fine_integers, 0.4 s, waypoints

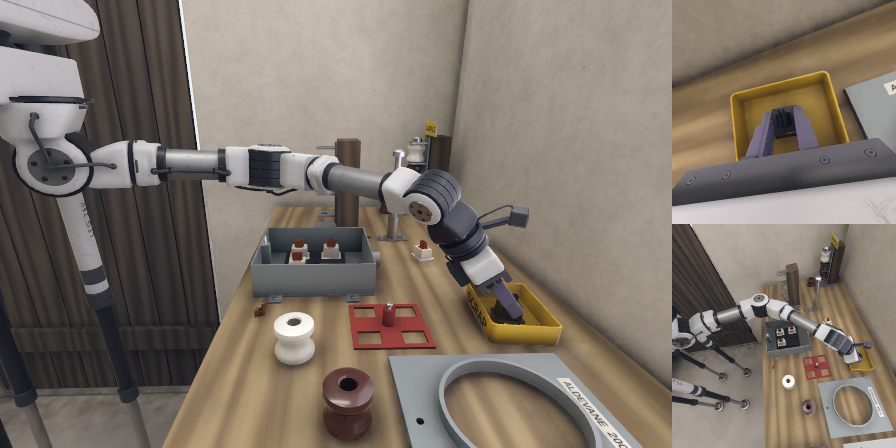R 1001 -137 32, 63 -7 -77, -11 -99 -1, 26. Base. Camera 706 -598 330, 2 94 -33, 100 -2 1
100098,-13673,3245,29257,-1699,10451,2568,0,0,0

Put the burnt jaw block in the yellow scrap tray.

100082,-13575,3051,29278,-1684,10320,3891,2,0,1
